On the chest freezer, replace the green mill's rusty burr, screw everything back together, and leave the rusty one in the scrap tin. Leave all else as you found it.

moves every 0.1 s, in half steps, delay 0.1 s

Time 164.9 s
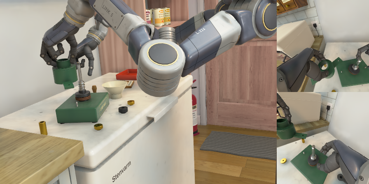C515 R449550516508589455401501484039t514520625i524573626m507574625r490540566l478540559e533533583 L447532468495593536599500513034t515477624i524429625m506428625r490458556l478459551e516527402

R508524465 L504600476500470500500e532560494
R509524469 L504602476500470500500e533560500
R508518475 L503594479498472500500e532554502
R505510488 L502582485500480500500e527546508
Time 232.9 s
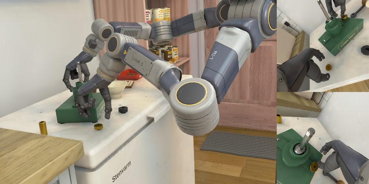C515 R443565528500600500400500498031t516528623i524573626m506573625r490540566l479539559e528525580 L467573468500600500594500467055t515488625i523418625m506418625r490460566l479461560e532547395

R539502474t499492501e503502503
R521500460t501493501
R499500455t504495501
R479500464t505498501
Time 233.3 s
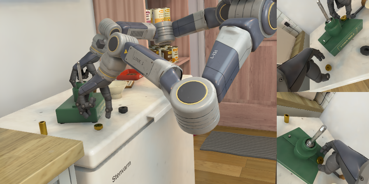C515 R449566525500600500400500498040t510519624i524573626m506573625r490540566l479539559e530526582 L467573468500600500594500467055t515488625i523418625m506418625r490460566l479461560e532547396

R465498482t505502501
R464498505t503505500
R470498528t502506500
R485498541t499506499
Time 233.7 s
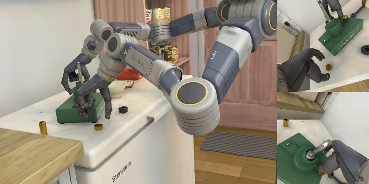C515 R443566520501600500400501498044t517515625i524573626m506573625r490540566l479539559e526524575 L467573467500600500594500467055t515488625i523418625m506418625r490460566l479461560e532547395

R508500548t496505499e514500530
R528500538t494501499
R545500522t494496500
R551502498t496493501
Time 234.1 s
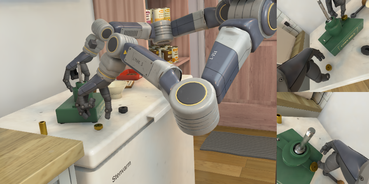C515 R443565528500600500400500498031t515527623i524573626m506573625r490540566l479539559e529524580 L467573468500600500594500467055t515488625i523418625m506418625r490460566l479461560e532547395

R549502473t499492501
R536500470t501493501
R518498483t502496501
Rt502500500
